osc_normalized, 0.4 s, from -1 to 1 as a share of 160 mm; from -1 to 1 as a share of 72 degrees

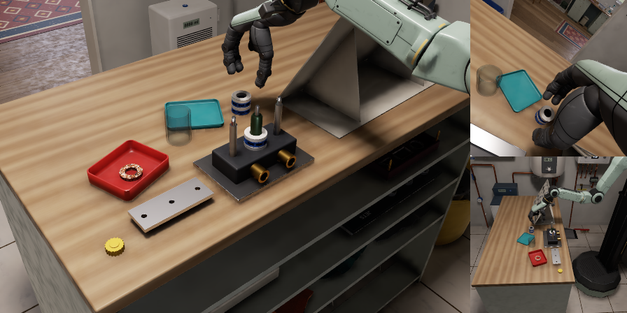R 708 -71 133, 0 8 -100, 97 -25 -2, 57, tips 19 19 149, 31 94 150, 8 96 150, -13 49 79. Camera 208 685 628, 45 -64 -62, -81 -58 2

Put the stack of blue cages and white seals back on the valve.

[0.212, -0.228, -0.274, -0.046, 0.018, -0.173, 0.13, 0.000, 0.015, -0.003, 0.000, -0.016, -0.003, 0.000, -0.019, -0.003, 0.000, 0.000, 0.000]
